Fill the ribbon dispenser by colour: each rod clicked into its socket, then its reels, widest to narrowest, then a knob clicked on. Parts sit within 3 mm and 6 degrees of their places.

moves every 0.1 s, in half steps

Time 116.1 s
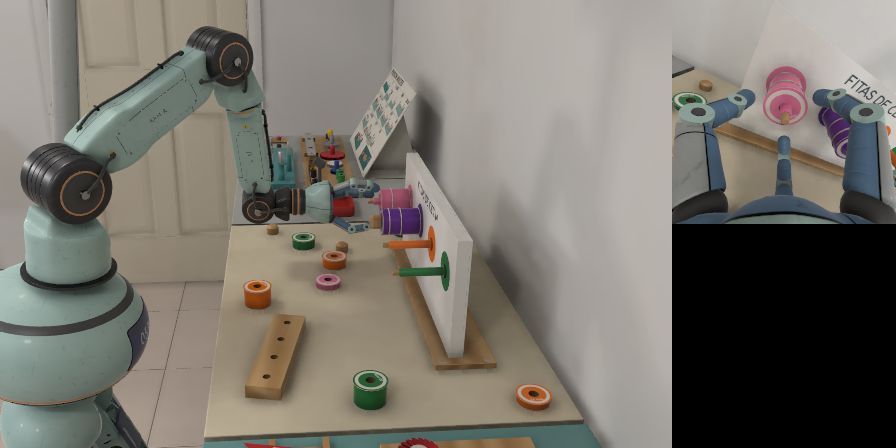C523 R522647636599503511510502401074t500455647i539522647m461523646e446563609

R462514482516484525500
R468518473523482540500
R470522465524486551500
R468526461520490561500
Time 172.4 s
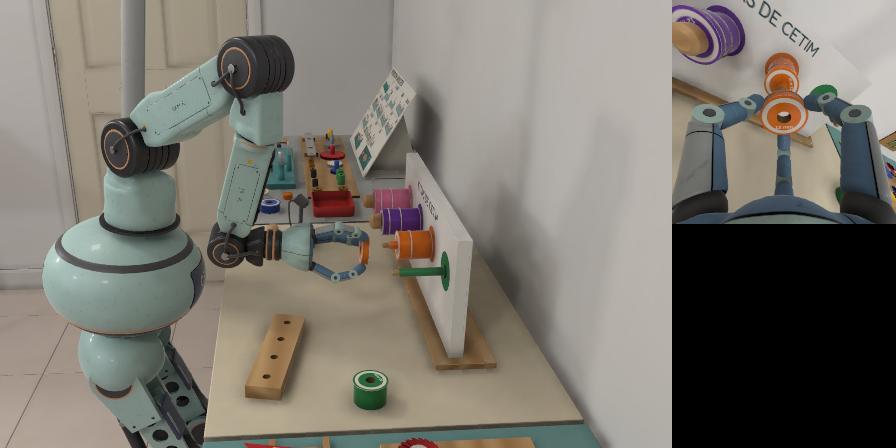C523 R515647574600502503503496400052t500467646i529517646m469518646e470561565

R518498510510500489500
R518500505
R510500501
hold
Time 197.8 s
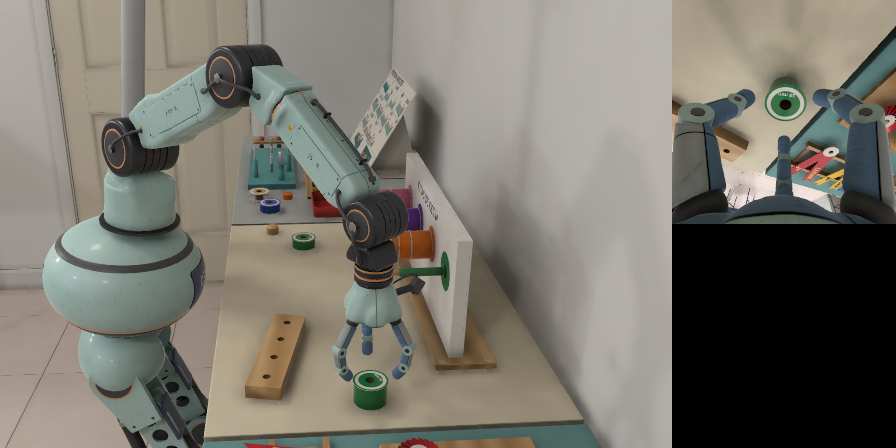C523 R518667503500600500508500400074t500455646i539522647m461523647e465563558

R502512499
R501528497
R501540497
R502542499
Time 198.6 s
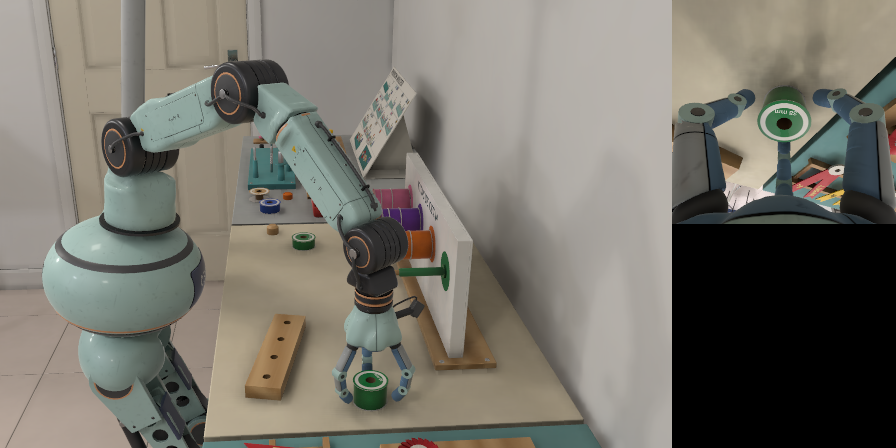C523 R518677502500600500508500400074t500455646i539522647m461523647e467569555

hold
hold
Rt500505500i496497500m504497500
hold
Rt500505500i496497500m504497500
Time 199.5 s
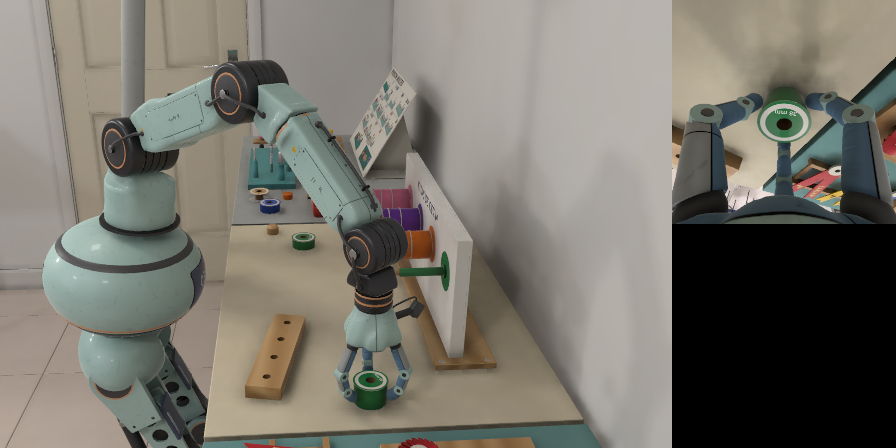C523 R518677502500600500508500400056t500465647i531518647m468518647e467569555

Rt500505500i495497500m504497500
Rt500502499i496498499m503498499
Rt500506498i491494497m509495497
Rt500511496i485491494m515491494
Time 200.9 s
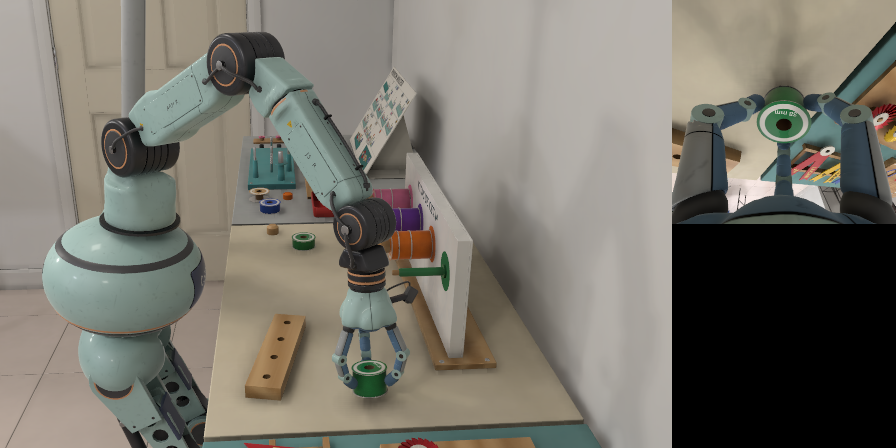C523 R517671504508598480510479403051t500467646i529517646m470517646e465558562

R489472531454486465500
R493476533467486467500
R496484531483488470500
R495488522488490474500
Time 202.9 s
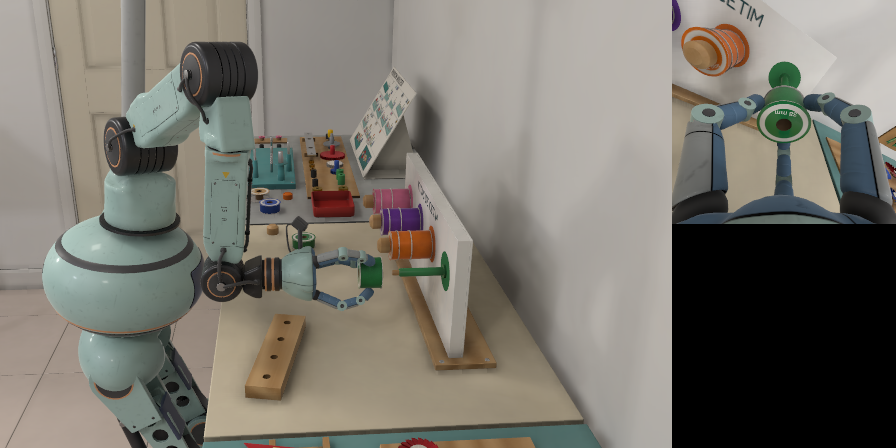C523 R517646545600500508508500400051t500467646i529517646m470517646e455561550

hold
R502502499500500500500
hold
hold
hold
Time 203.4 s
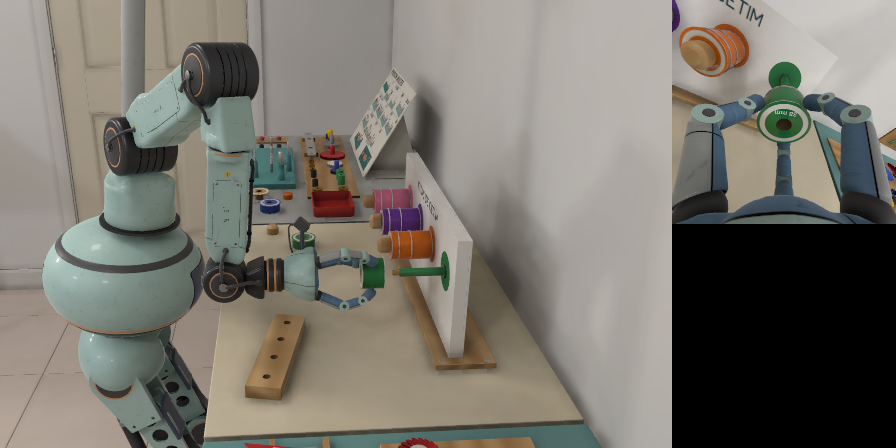C523 R517647545600500509509500400051t500467646i529517646m470517646e455561550

R513500499
R525500498
R532500501
R534500502
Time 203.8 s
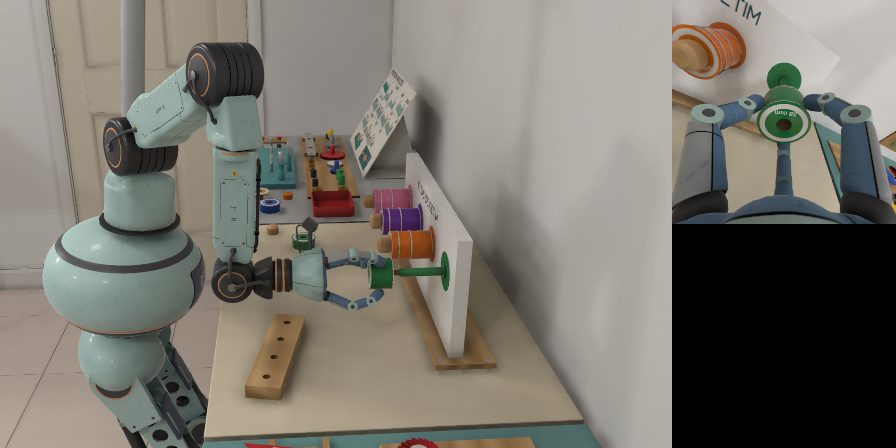C523 R522647545600500509509500400051t500467646i529517646m470517646e458561552

R540500503
R547500503
R560500504
R570500505
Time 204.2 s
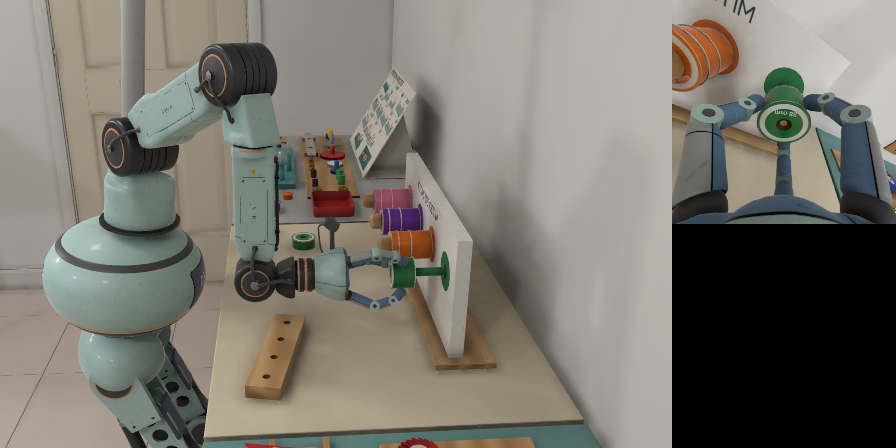C523 R533647546600500509509500400051t500467646i529517646m470517646e463562556

R563500505500500500500i486490495m516493495
R548500505
R533500503
R520500501
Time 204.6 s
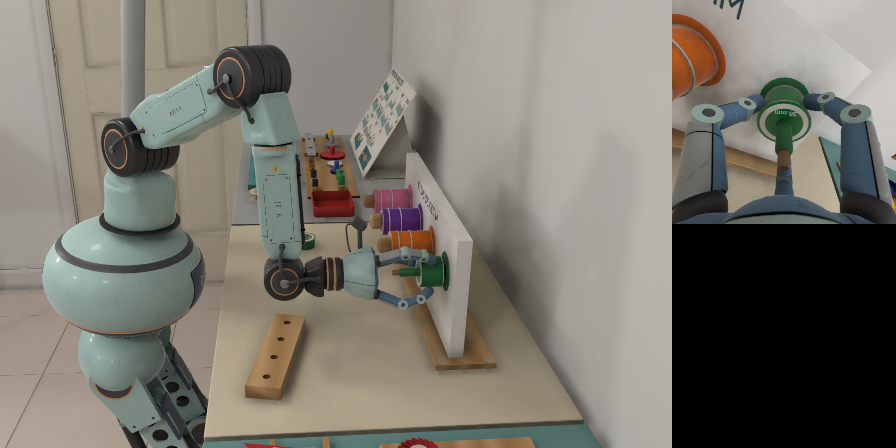C523 R544647547600500509509500400051t500467646i529516646m470517646e468564561

R510500501
hold
hold
R503500501t500506499i492495498m508496498
Rt500500501i499500500m500500501
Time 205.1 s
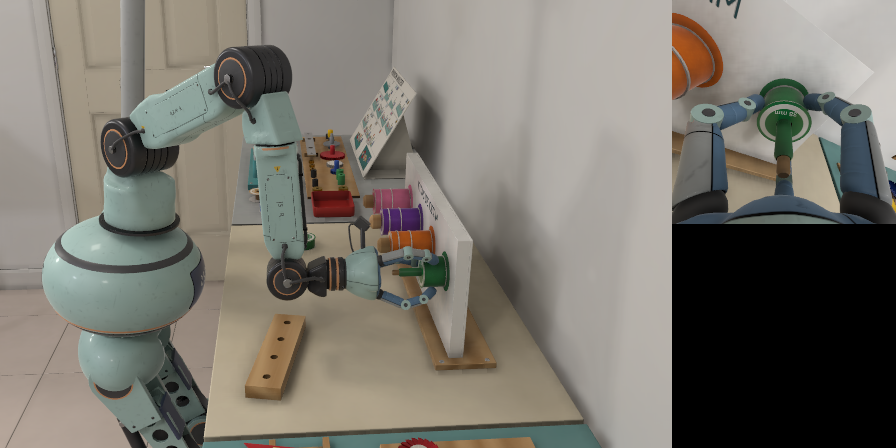C523 R544647547600500509509500400052t500466646i530517646m470518646e468564561

R500500500t500498500i502501500m498501500
Rt500496500i503502500m497502500
R500500500t500490500i509505500m492505500
R496500500t500491500m492504500
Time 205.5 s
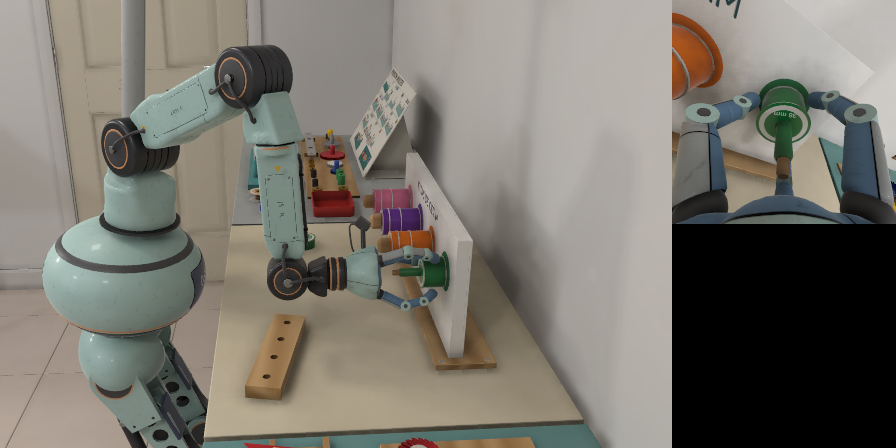C523 R545647547600500509509500400066t500459647i535520647m465521647e468564561

R477500498m495503500
R460500497498500501500m498501500
R451496498491500508500i501501500
R449494502481500519500
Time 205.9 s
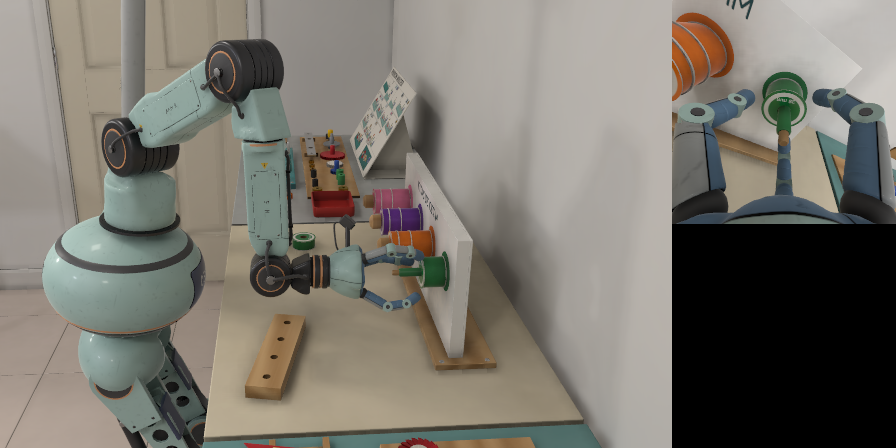C523 R536646546600505509509496400074t500455646i539522647m461523647e464561559

R441494516469498534500
R435500535465496549500
R429512553469494558500
R427524571475494564500
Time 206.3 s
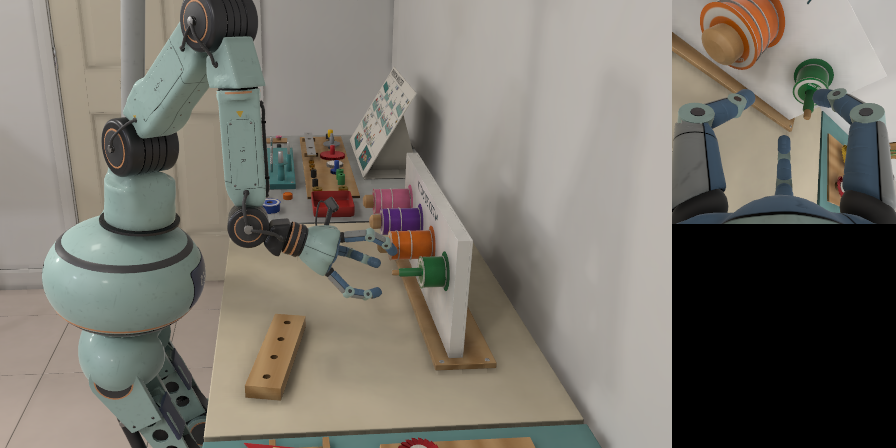C523 R521649555591541506517476404074t500455646i539522647m461523647e453542569

R426534585484496567500
R428538599495502570500
R434538609501512568500
R446536616505520563500
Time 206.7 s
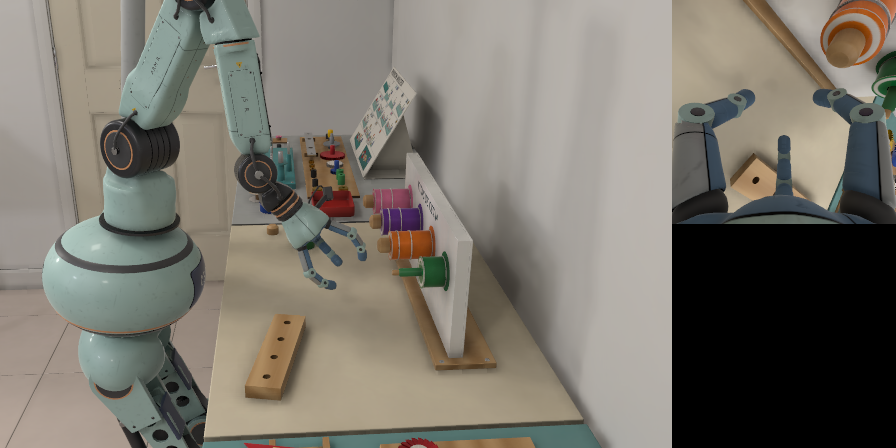C523 R505658576561580500523482404074t500455646i539522647m461523647e445527591

R460530626508524557500
R470522631510528548500
R479514637509528540500
R483512640507524533500
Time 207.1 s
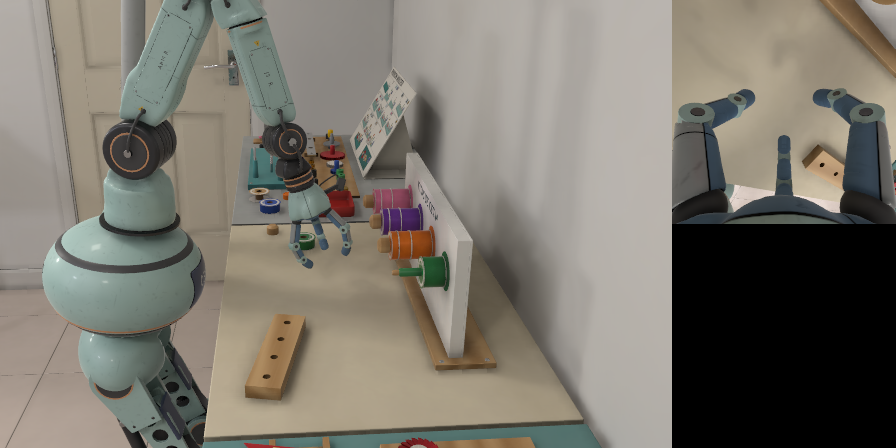C523 R498662604531595496507493400074t500455646i539522647m461523647e443524609

R484510641506518527500
R480508643505514526500
R475502639505508523500
R473498639507502522500
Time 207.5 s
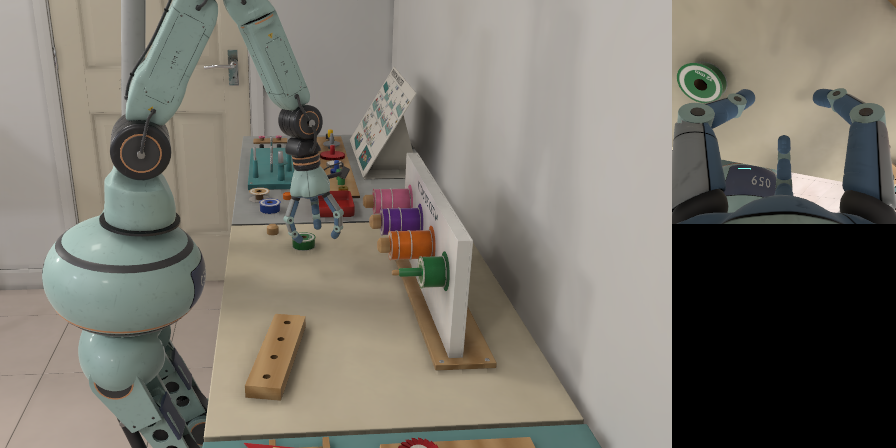C523 R493663633513599496499496400074t500455646i539522647m461523647e444525621

R468496632507494519500
R468498620507490519500
R474506588507490515500
R483514559505490508500
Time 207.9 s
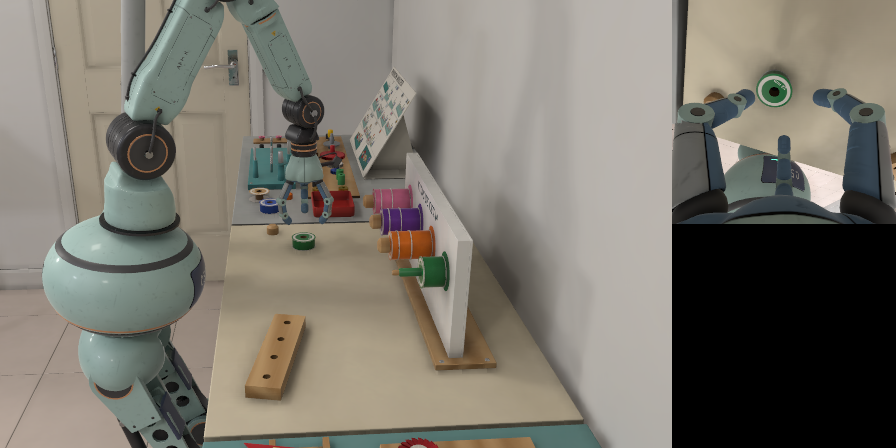C523 R485663655501600499506499400074t500455646i539522647m461523647e445527631

R492520531503494505500
R498520511
R501514502
hold
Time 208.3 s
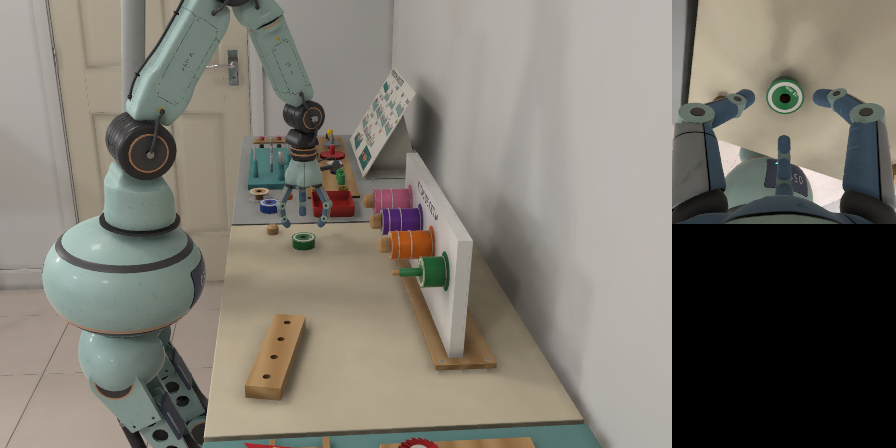C523 R485667658500600500508500400074t500455646i539522647m461523647e448529634

hold
hold
hold
R500518500
R500536500
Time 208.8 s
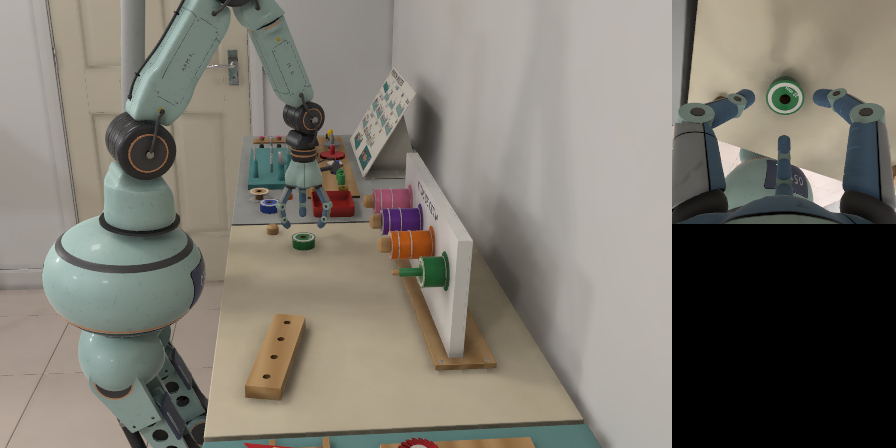C523 R485668658500600500508500400074t500455646i539522647m461523647e450530634

R502550499
R502554499
R500544500
R500528500
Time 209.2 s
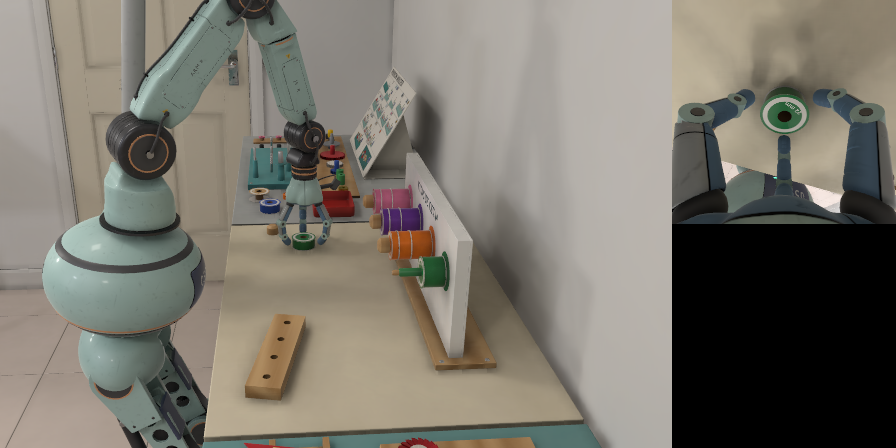C523 R485679658499600500508500400074t500455646i539522647m461523647e457536638

R499512498
hold
hold
hold
Rt500505500i496498500m504497500
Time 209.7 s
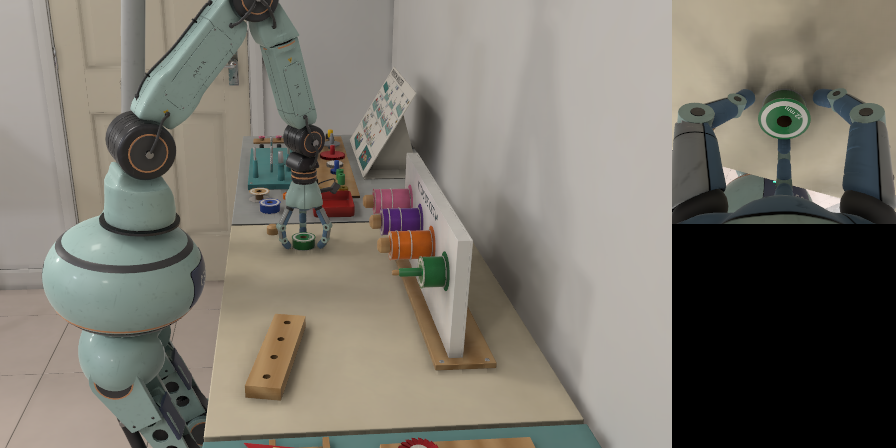C523 R485680657500600500508500400074t500455646i539522647m461523647e458537639

hold
Rt500505500i496498500m504497500
Rt500505500i496497500m505498500
Rt500505500i496497500m505498500
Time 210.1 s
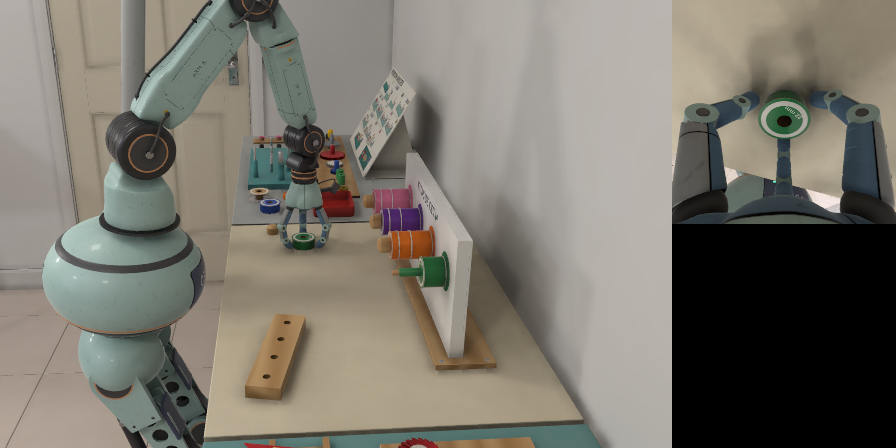C523 R485680657500600500508500400063t500461646i535520647m466520647e458537639

Rt500505500i496497500m505498500
Rt500505500i495498500m504497500
Rt500505500i495498500m504497500
Rt500501500i499500500m501499500
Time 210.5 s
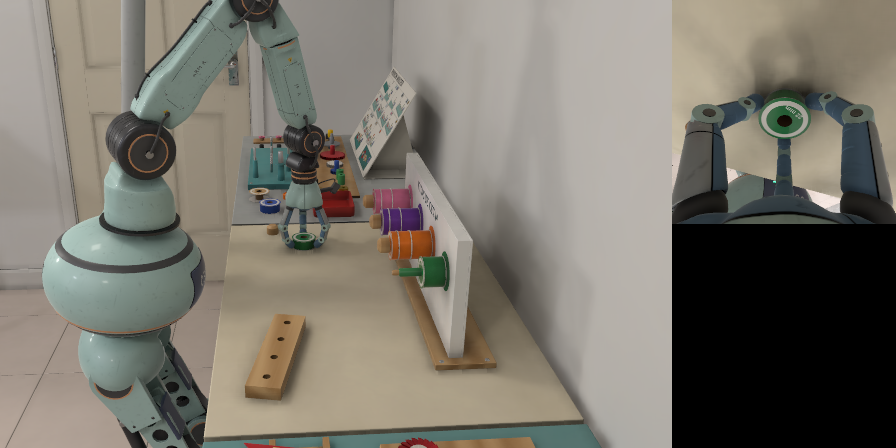C523 R485680657500600500508500400054t500466647i531518647m470518647e458537639

Rt500504499i494496498m507496498
R500502500t500509497i488492495m513492495
Rt500512496i484490494m517490494
Rt500512496i485491495m516491494
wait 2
R503488498501498497500
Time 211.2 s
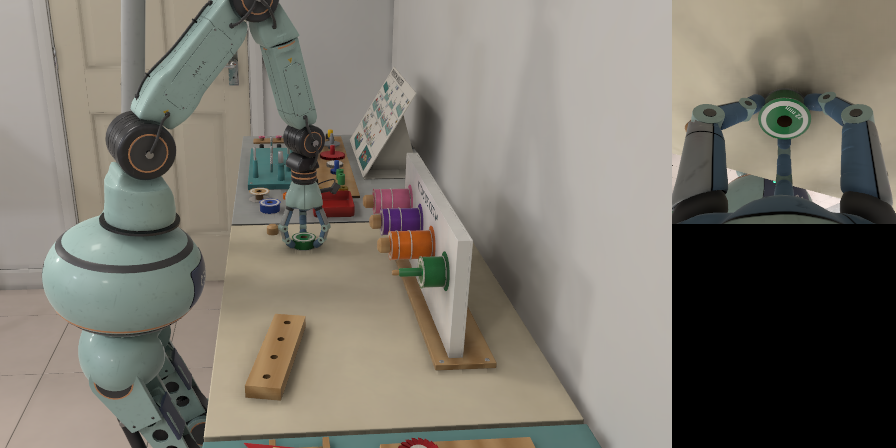C523 R485680657500600500508500400051t500467646i530517646m471517646e458537639

R510474489501496494500
R527472461505490485500
R544478429508484476500
R552482403508482469500
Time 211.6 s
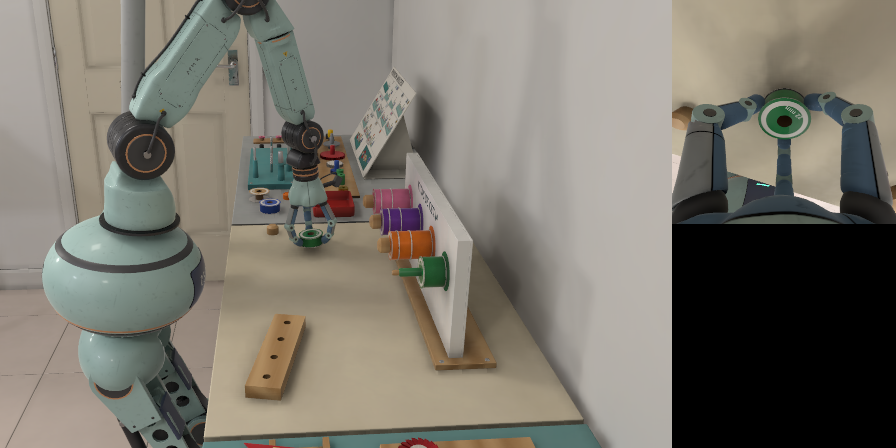C523 R491675649510599504516503401051t500467646i530517646m471517646e455533631

R552482388506486465500
R544480379506492465500
R538478374507498467500
R532480368513506468500
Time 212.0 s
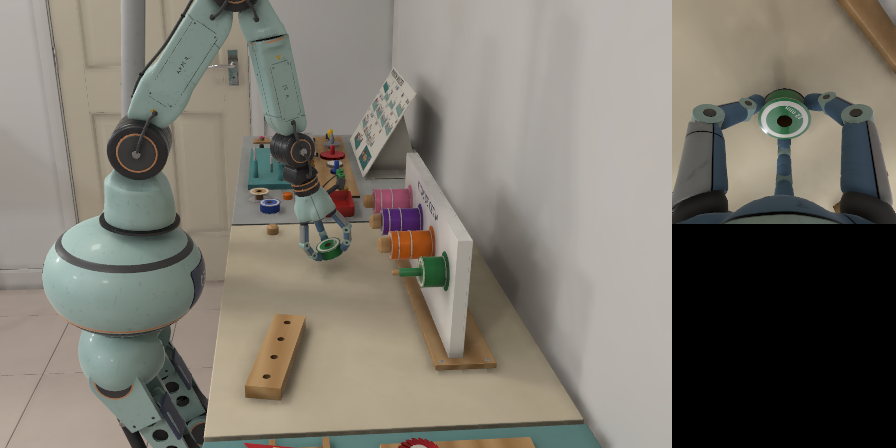C523 R501671624534593511523503403051t500467646i530517646m471517646e454530616

R525482370516512469500
R524484371520518468500
R524484371523522466500
R527482371525520460500
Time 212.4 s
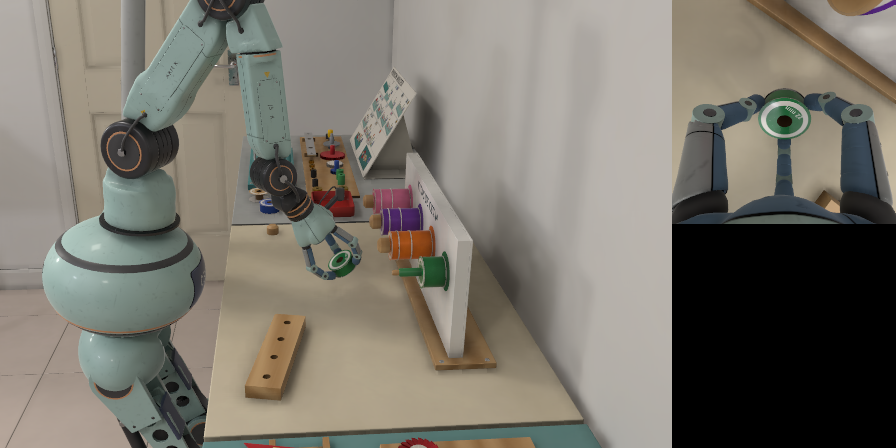C523 R507667596557580520513514402051t500467646i530517646m471517646e455533595

R529480375523516454500
R531474378516512447500
R529466379509510440500
R521460384498510437500
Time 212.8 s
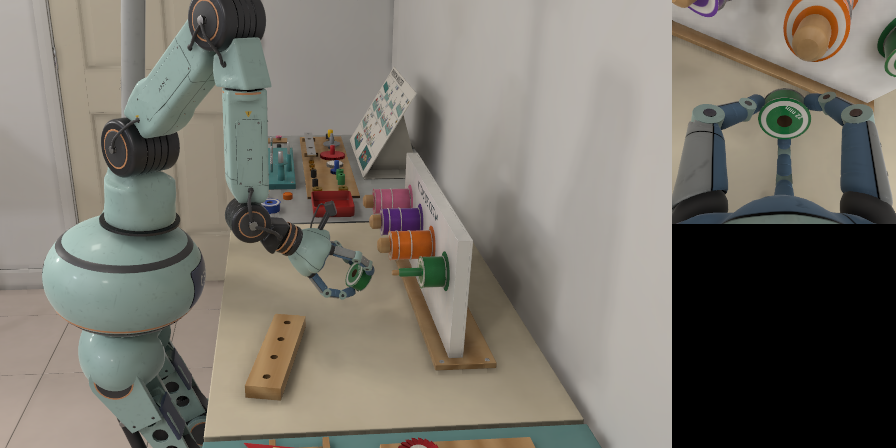C523 R515660570584550522512523403051t500467646i530517646m471517646e456544570

R512456393489510435500
R504456410483510440500
R501460423478512447500
R507470448481510463500
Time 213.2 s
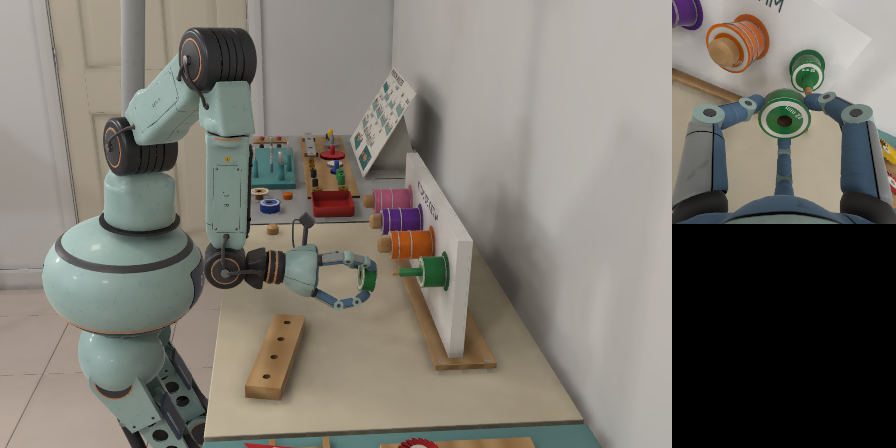C523 R516650549599512513512507401051t500467646i530517646m471517646e454557553

R517480470487508475500
R521490489493506485500
R521498499
R513500501500500500500
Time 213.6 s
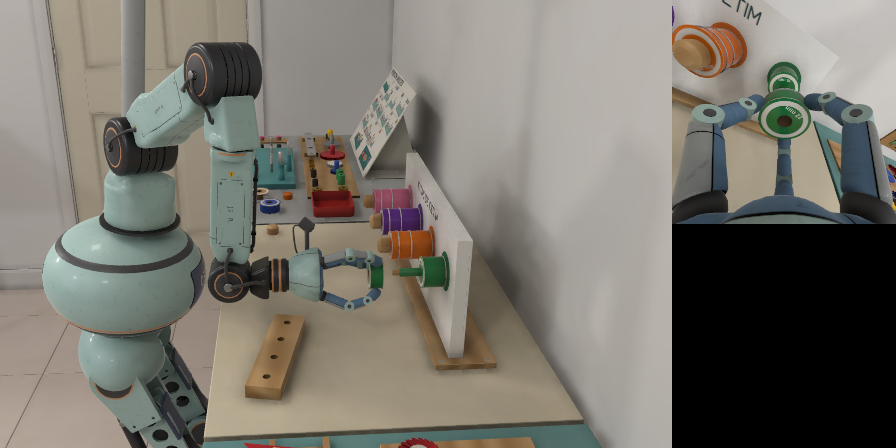C523 R520647545600500509509500400051t500467646i530517646m471517646e457561551

hold
hold
hold
hold
R511500502
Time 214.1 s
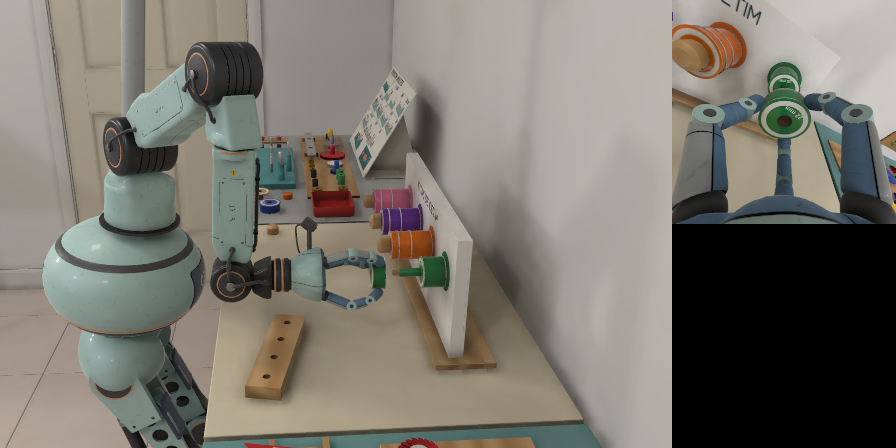C523 R521647545600501509509500400051t500467646i530517646m471517646e457561552

R523502502
R530502502
R533500503
R537500502
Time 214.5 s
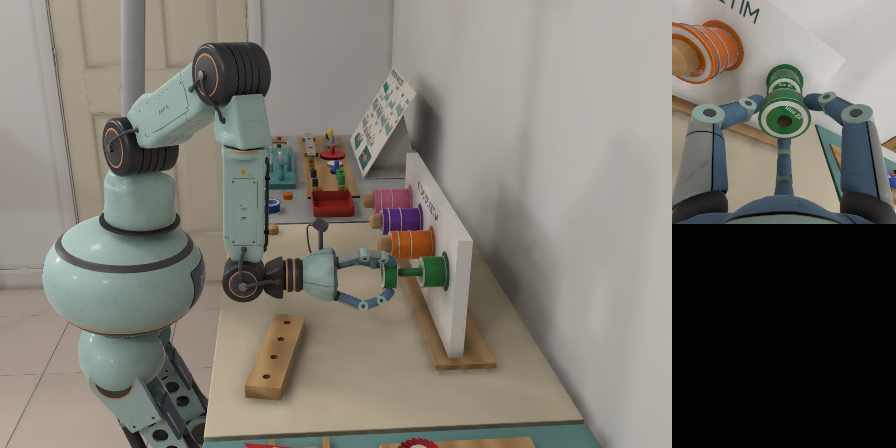C523 R527647546600501509509500400051t500467646i530517646m471517646e460561554

R540500503
R540500503
R538500504
R530500502
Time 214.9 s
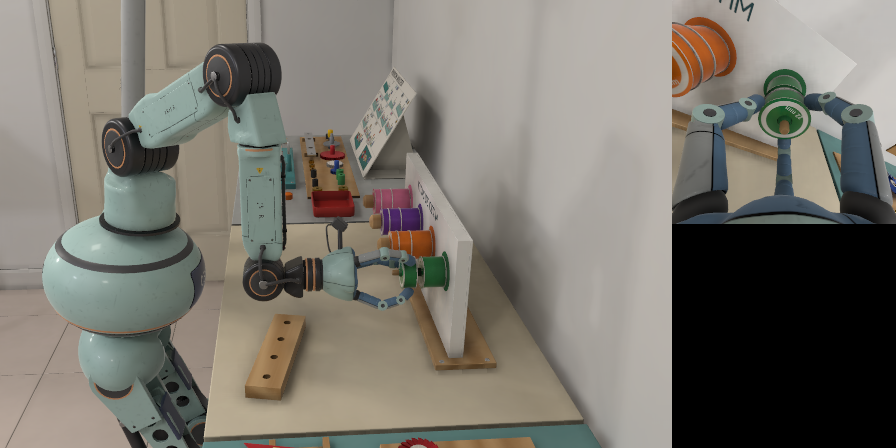C523 R535647546600500509509500400051t500467646i530517646m471517646e464562558

R518500503
R508500502
hold
hold
R503500501t500506498i493495498m508495498
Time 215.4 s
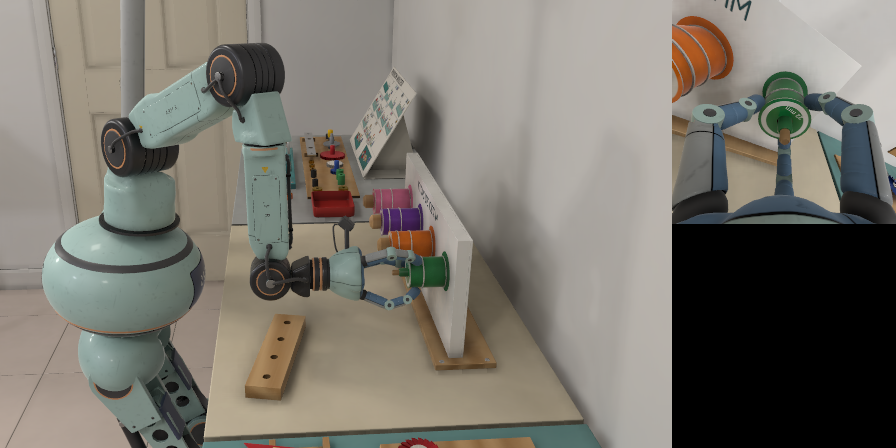C523 R537647546600501509509500400052t500466646i530517646m471517646e465562558

R502500499t500499500i499500500m501500500
R500500500t500498500i502501500m498501500
Rt500496500i503502500m497502500
Rt500490500i509505500m491505500
R496500500m491505500
R477500498i505503500m494503500
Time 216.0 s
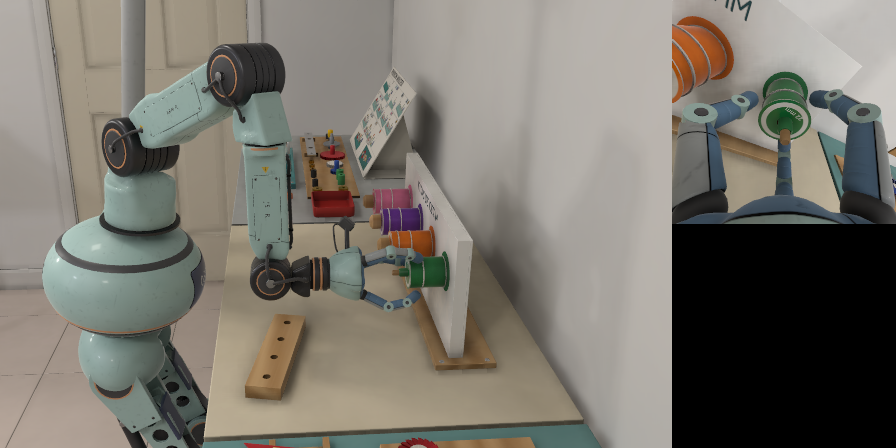C523 R537647547600501509509500400069t500457646i537521646m463521646e465562558

R465500497497500499500
R467498497488500503500
R477496498475502509500
R487492499458504515500
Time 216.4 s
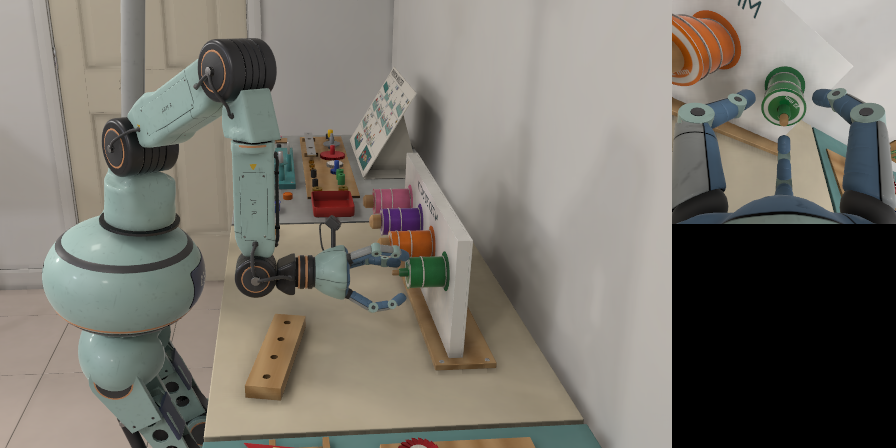C523 R530647546600504508508491401073t500456646i539522646m461522646e461559557

R494490502444506520500
R493488504439504523500
R493486507440502525500
R490482511441500526500
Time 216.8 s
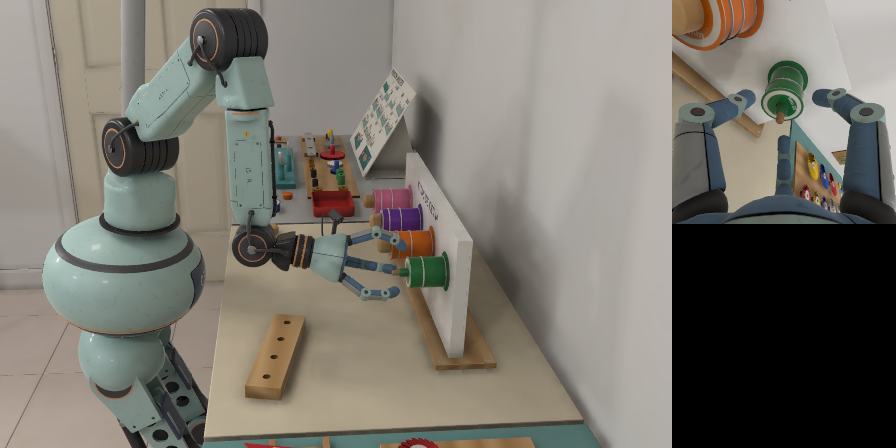C523 R529645546598521499510450414073t500456646i539522646m461522646e457548566

R488480515439498527500
R484474520438496530500
R480472525442494532500
R476464537443492534500
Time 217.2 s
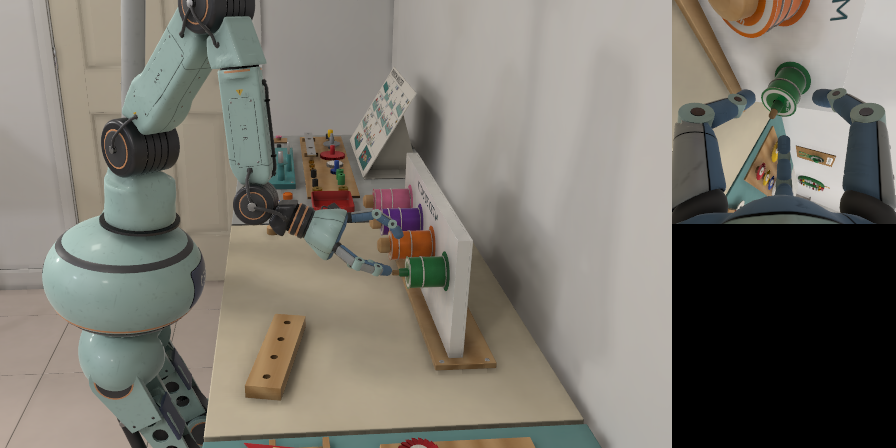C523 R525640550592538487525421445073t500456646i539522646m461522646e450534580

R474458548446490535500
R473452562457490533500
R477448575469492529500
R485446588485496521500
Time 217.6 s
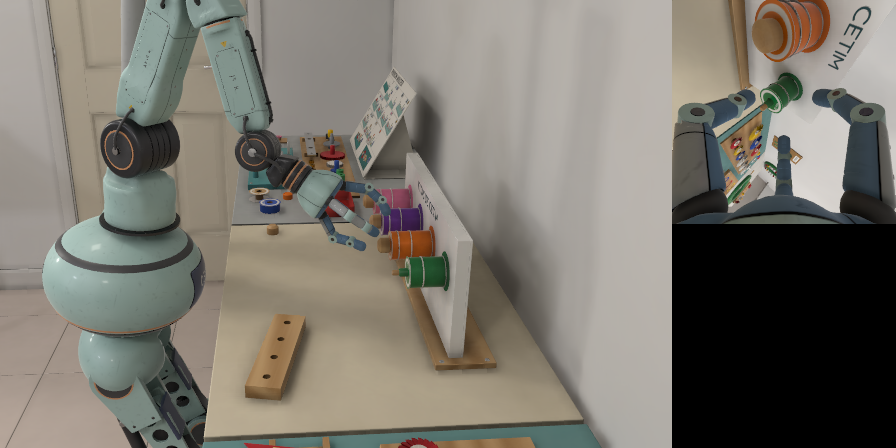C523 R519630563582553478548416475073t500456646i539522646m461522646e434521600

R496444598503500512500
R513442606524504504500
R528442610538508497500
R540446610548512493500
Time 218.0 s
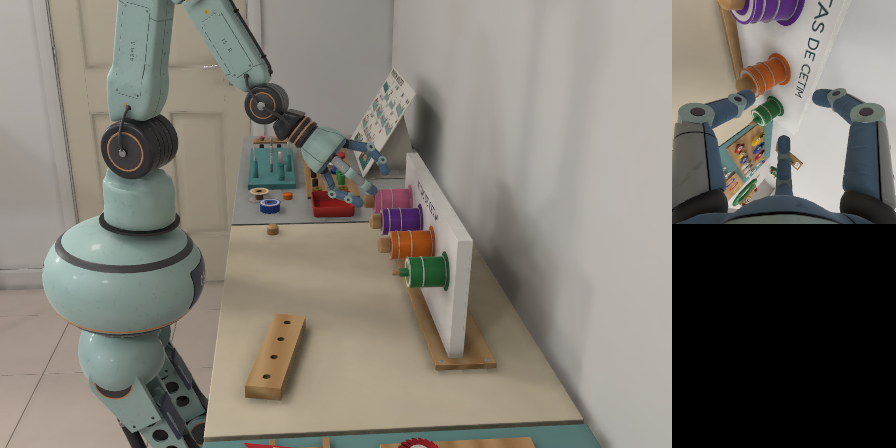C523 R521618586579559483550422463073t500456646i539522646m461522646e416516612

R548448612555516493500
R555452612561518494500
R558456612563520495500
R561462613564522499500
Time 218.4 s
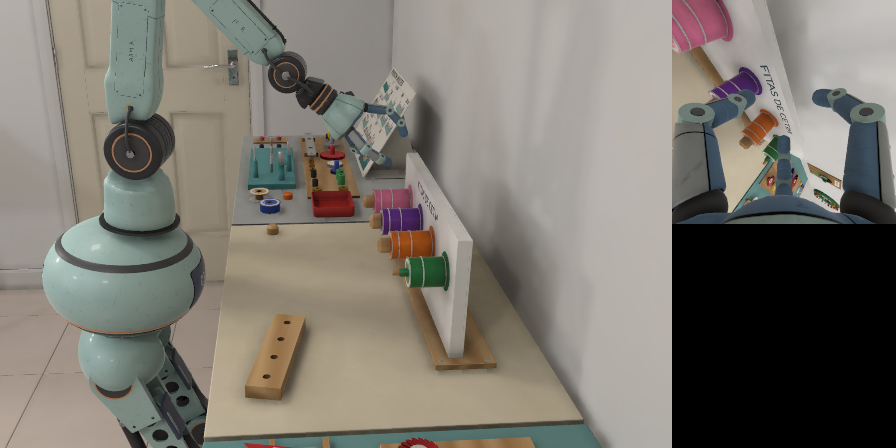C523 R531607610580560498540444427073t500456646i539522646m461522646e413515613

R563468616563522502500
R564478618562522508500
R563488621561522513500
R562500622555522519500
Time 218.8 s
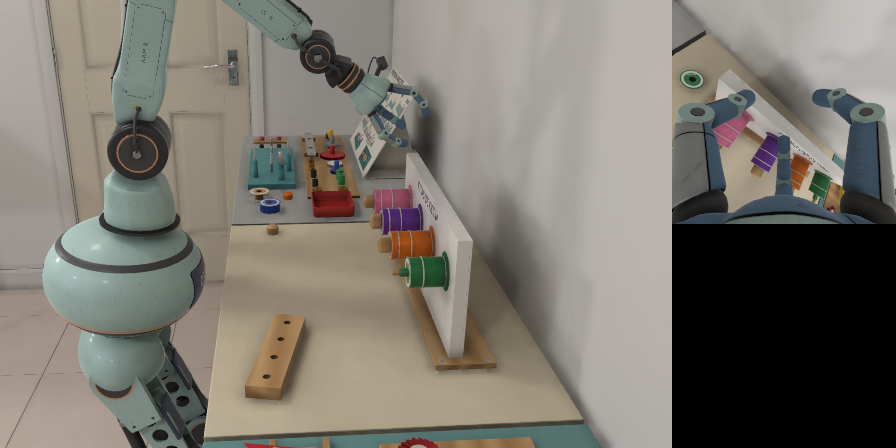C523 R544602635577563513528486405073t500456646i539522646m461522646e423517615

R560512623550522522500
R555530622543522530500
R550550618533522533500
R541570604524518537500
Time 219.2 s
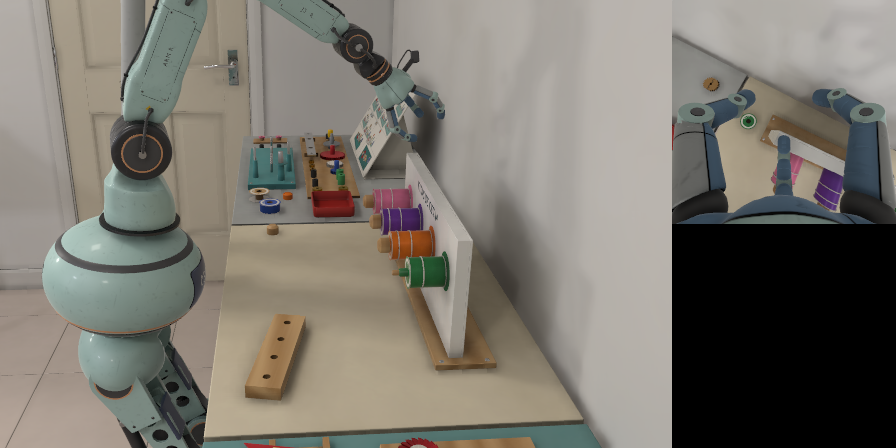C523 R554608661564573523511521403073t500456646i539522646m461522646e441523622

R532588591513514539500
R520604575503508541500
R506616558492504543500
R492622536484496541500
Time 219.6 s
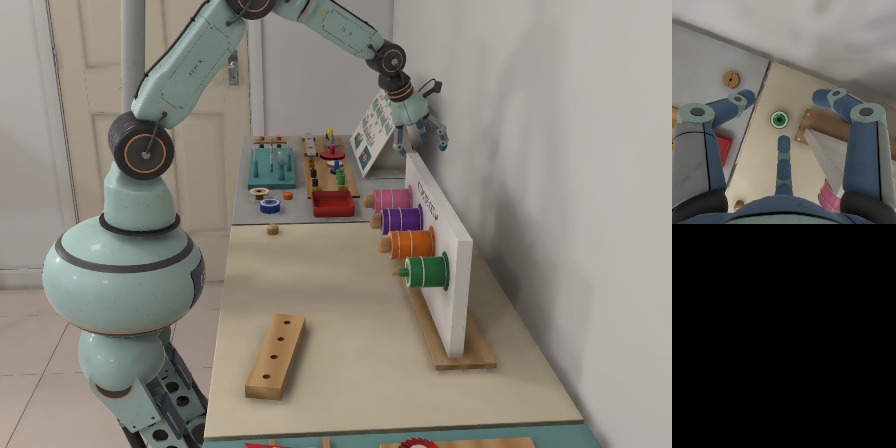C523 R558630678540589520496524403073t500456646i539522646m461522646e461537634

R480622520479488542500
R469618501477484541500
R465608489475480540500
R467586486481480529500
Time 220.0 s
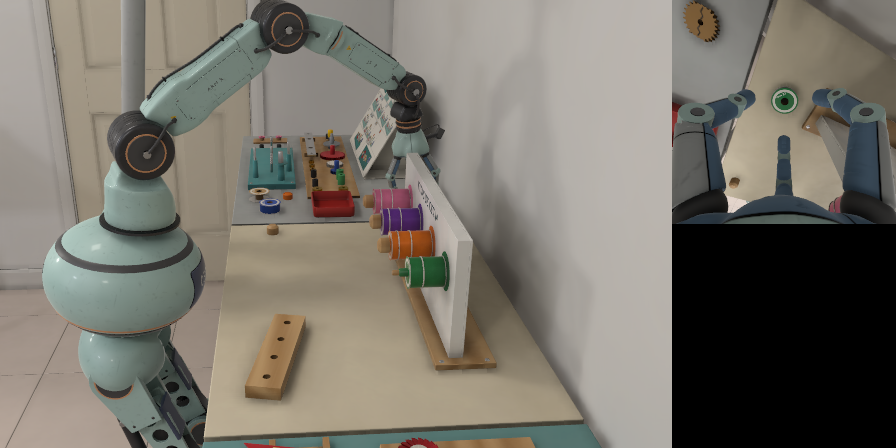C523 R551656679509599506502506400073t500456646i539522646m461522646e475556642

R477560486489486519500
R487530491495492510500
R498510497
R500500500
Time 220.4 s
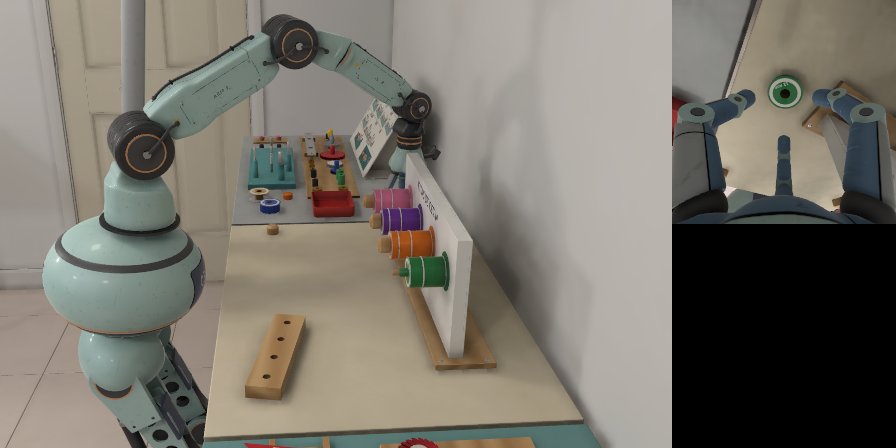C523 R547664677500600500509500400073t500456646i539522646m461522646e478562644

hold
R500500500
R500508500
R500516500
R500512500
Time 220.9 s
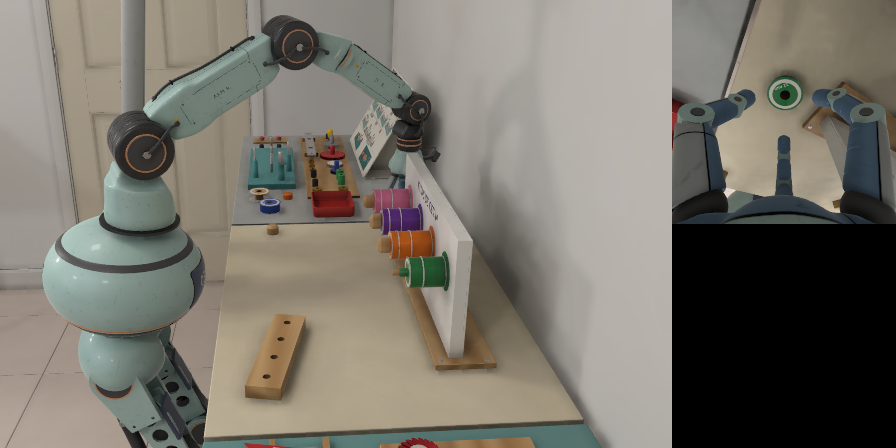C523 R547666677500600501509501400073t500456646i539522646m461522646e479562644

hold
hold
hold
hold
R500518500
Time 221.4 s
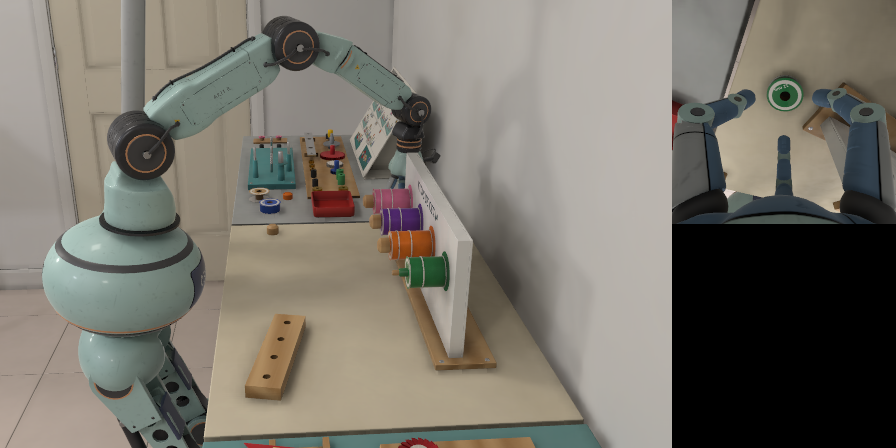C523 R547667677500600501509501400073t500456646i539522646m461522646e479562644

R500538500
R500552500
R502552499
R499542498
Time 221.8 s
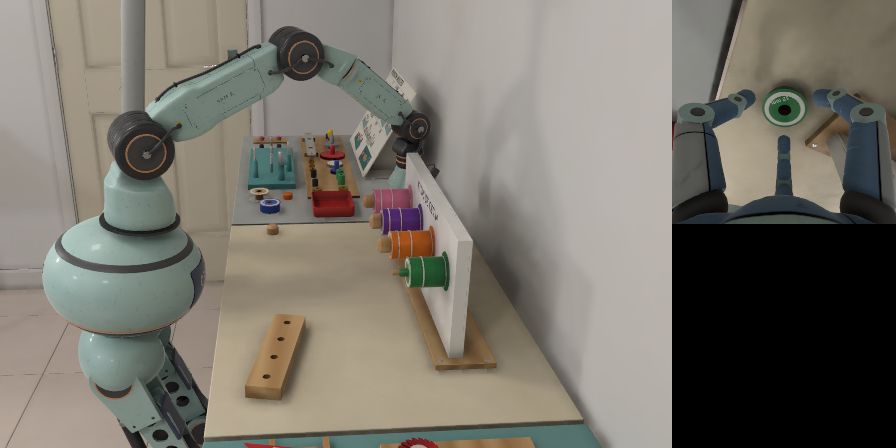C523 R547678677500600500509501400073t500456646i539522646m461522646e481568645

R499528498
R500514500
hold
hold
Rt500505500i496498500m504498500
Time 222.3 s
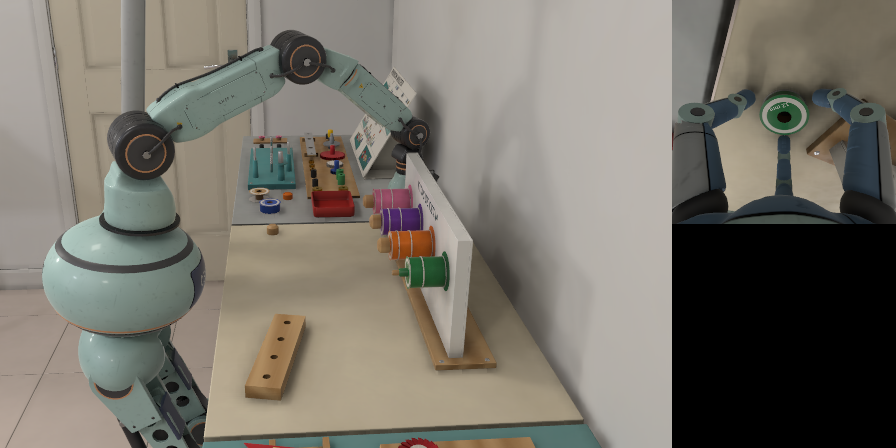C523 R547680677500600501509501400073t500456646i539522646m461522646e482570646

hold
Ri496498500m504498500
Rt500504500i496498500m504498500
Rt500504500i496498500m504498500
